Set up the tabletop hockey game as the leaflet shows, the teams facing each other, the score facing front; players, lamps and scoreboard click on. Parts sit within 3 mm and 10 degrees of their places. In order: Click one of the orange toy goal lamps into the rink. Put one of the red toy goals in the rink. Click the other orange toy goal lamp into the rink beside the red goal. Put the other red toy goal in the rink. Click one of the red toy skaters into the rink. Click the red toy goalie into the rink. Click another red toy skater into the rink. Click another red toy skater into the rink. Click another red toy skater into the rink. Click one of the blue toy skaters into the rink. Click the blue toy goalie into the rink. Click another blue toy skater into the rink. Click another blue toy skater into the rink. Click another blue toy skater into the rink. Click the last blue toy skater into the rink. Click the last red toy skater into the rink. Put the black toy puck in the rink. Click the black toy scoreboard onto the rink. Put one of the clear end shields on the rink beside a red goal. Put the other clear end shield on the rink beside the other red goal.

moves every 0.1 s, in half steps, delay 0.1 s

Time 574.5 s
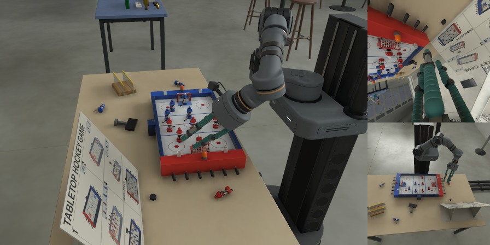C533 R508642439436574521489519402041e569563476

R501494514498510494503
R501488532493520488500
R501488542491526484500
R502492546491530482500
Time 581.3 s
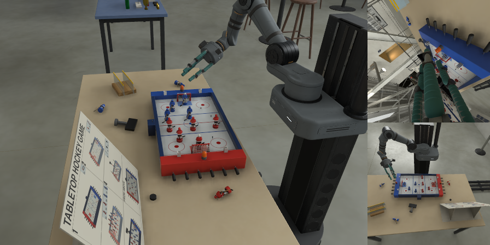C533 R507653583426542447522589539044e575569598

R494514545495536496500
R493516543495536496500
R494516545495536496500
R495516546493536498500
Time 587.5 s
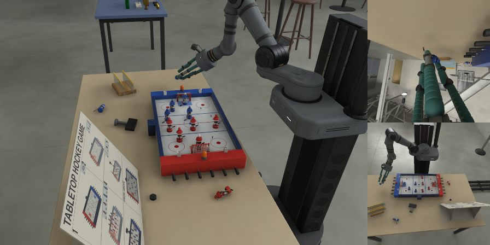C533 R501669615428564528523560424035e561565584

R498496491472522499500
R500498490470522497500
R500498490470520497500
R498498491470520500500
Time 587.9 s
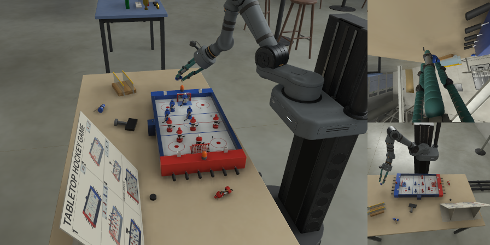C533 R501668613433570525510542410035e561561580

R498500491470520500500
R500500490472520499500
R500500490470520497500
R499500488469522498500
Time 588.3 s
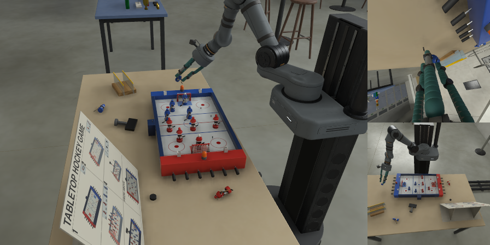C533 R501668611436575519495521402035e562559578

R500502490470522500500
R500504490470520500500
R500504490470520497500
R500504490470522497500
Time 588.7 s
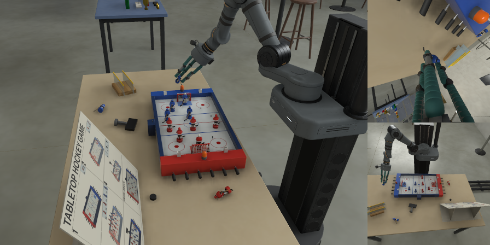C533 R500669609439578512479499402035e564559578

R500504490470522500500
R498504491470520500500
R500506493469520498500
R500506493469522498500
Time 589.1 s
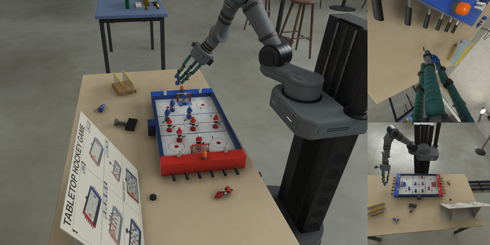C533 R500670607441580504464478409035e564560580

R500508493470522500500
R501508494472520499500
R500506497472520499500
R500510497473518498500
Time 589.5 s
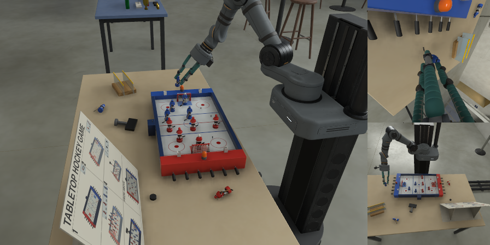C533 R500671606441580495450459423035e564562584

R499512498477516500500
R499514498486512501500
R500516500493506500500
R499514498
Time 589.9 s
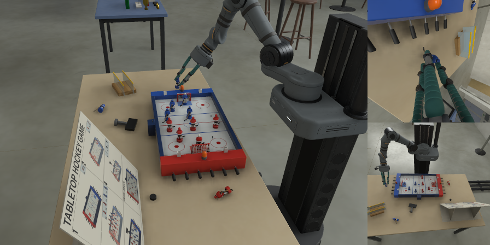C533 R500674605440579490443449436035e564565587

R500510500
hold
R500502500
hold
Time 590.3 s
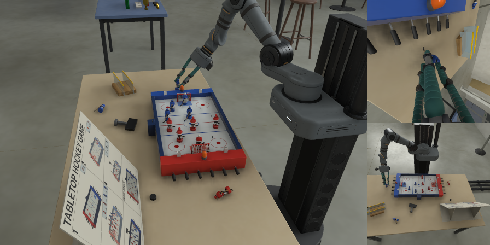C533 R500676605440579490443448436035e563567588

hold
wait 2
R500502500
R500504500
R500506500
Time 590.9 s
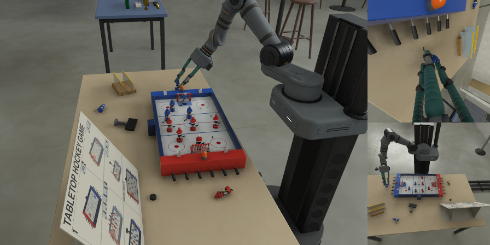C533 R500676605440579490443449436035e563567589

R500506500
R500504500
R500504500
R500506500
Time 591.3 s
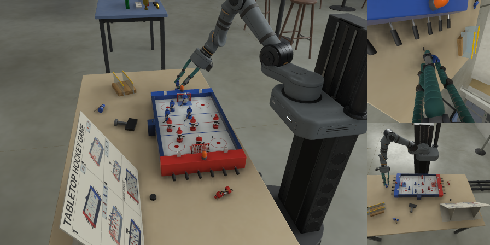C533 R500678605440579490443448436035e563568589

hold
R500504500499500498500
R500502500
hold
